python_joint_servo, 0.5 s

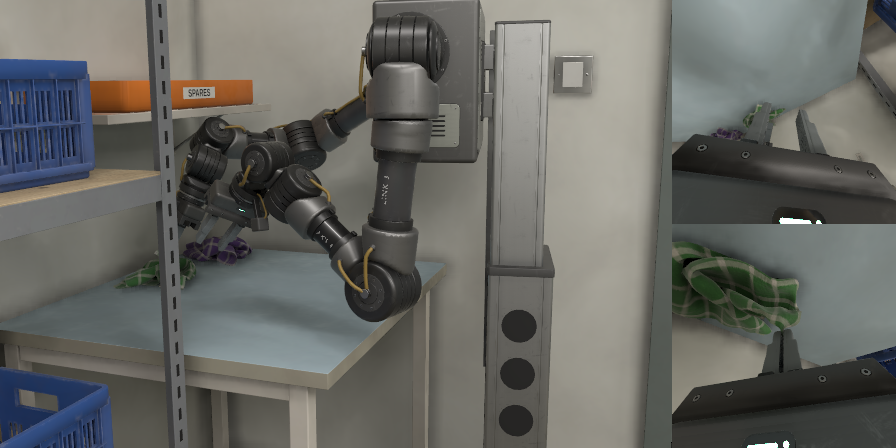R joints 55 15 -57 77 -70 -48 81, 640 -80 872, 42 19 -89, -64 76 -14, 2. L joints 1 2 -23 135 1 -92 -36, 457 114 940, 62 -23 -75, 70 58 41, 36. Torso joints 795. Base. Camera -78 1489 1236, 20 -96 -18, -98 -21 -1
right.servo_j([0.967, 0.261, -0.990, 1.346, -1.216, -0.830, 1.414])
right.gripper.move(0.002)
left.servo_j([0.010, 0.040, -0.399, 2.353, 0.021, -1.614, -0.626])
left.gripper.move(0.036)
torso.move(0.795)
base.move(0.000, 0.000, 0.000)

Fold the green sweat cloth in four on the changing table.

right.servo_j([0.960, 0.265, -0.980, 1.366, -1.224, -0.841, 1.421])
left.servo_j([0.017, 0.049, -0.401, 2.342, 0.013, -1.607, -0.630])
base.move(0.000, 0.000, -0.001)
